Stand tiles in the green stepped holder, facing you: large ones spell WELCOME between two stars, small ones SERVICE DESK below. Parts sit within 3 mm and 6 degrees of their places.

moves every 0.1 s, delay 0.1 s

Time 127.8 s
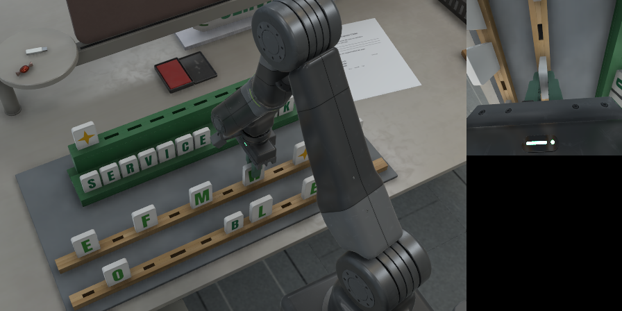C552 R513790468500600500454500589011e524649427

R501491499
R501477499
R493466501
R479461504
R465463508
R455469510
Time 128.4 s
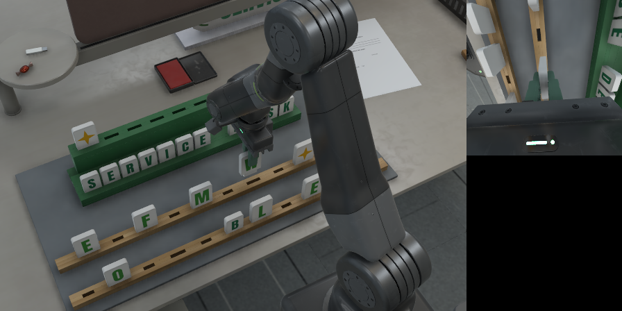C552 R507776469500600500454500589011e528642418

R451476511
R449480511
R448481511
R448483511
R448484512
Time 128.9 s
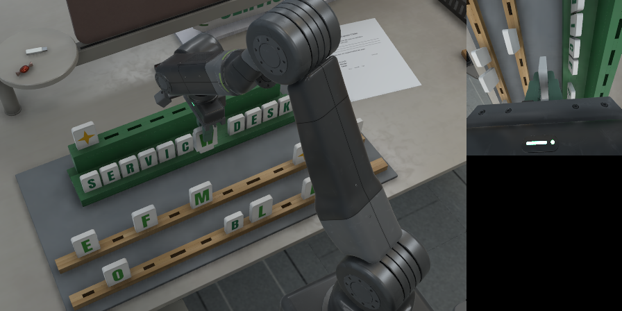C552 R480763476500600500454500589011e519646417

R448485512
R448486512
R447488512
R447491512
R446495512
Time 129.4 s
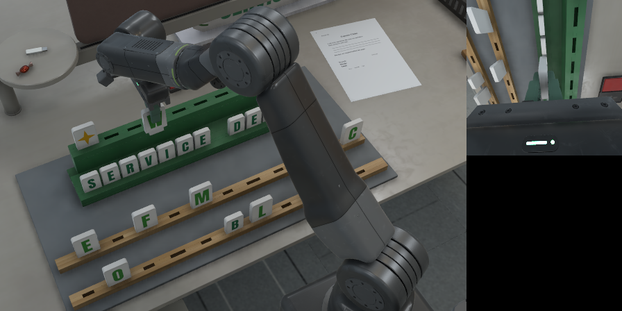C552 R452757483500600500454501589011e504658421

R450504511
R456518510
R470526507
R487525503
R499515500
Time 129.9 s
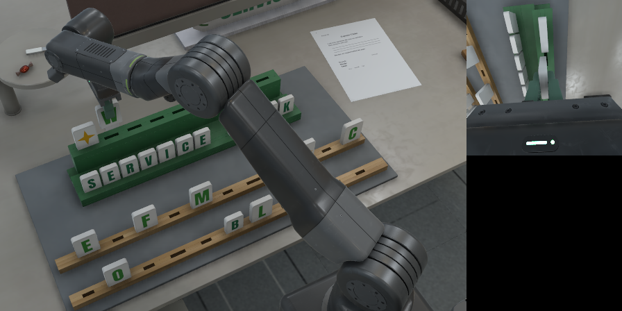C552 R429764488500600499454501589011e491674426

R502506500
hold
hold
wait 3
R502498499
hold
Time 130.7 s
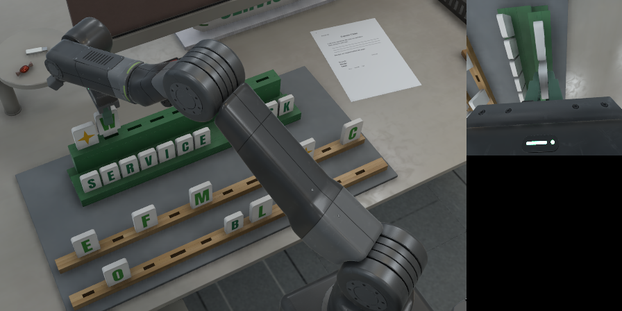C552 R429767488500600500454500589011e491675427

hold
hold
hold
R502501500
R502503500
R502504500
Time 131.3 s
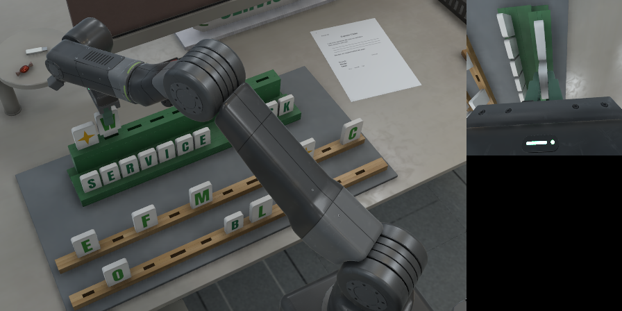C552 R430768488500600500454500589011e490675427

R502505500
R502505500
R501505499
R501505499
R501504500
